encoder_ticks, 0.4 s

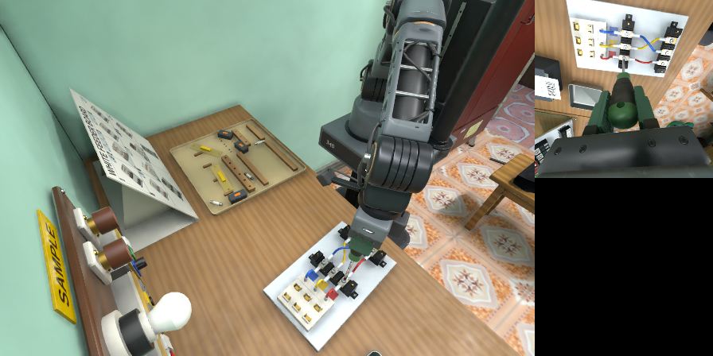R joints -37 32 82 -1 66 103, 477 308 1016, 0 -1 -100, -91 -41 0, 31. Torso joints 498. Base. Camera 796 447 1484, -41 -56 -72, -81 58 0
1630,2414,2980,2039,2801,3222,31,498,0,0,2048

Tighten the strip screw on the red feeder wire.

1630,2401,3000,2040,2786,2577,22,498,0,0,2048
